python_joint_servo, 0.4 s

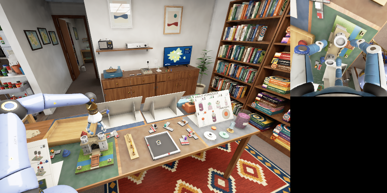R joints -24 53 -71 97 52 71 129, 498 -160 204, -1 0 -100, -99 14 1, 68, tips 0 -42 146, 37 21 147, -36 21 146. Torso joints 580. Base. Camera -207 -302 801, 85 -24 -47, -29 -96 -2
arm.servo_j([-0.418, 0.917, -1.232, 1.687, 0.908, 1.247, 2.246])
arm.gripper.move(0.068)
arm.move_thumb(0.000, -0.042, 0.146)
arm.move_index(0.037, 0.021, 0.147)
arm.move_middle(-0.036, 0.021, 0.146)
torso.move(0.580)
base.move(0.000, 0.000, 0.000)

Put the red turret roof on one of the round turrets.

arm.servo_j([-0.425, 0.914, -1.221, 1.661, 0.897, 1.255, 2.222])
arm.gripper.move(0.071)
arm.move_thumb(0.000, -0.045, 0.146)
arm.move_index(0.039, 0.022, 0.147)
arm.move_middle(-0.039, 0.022, 0.146)
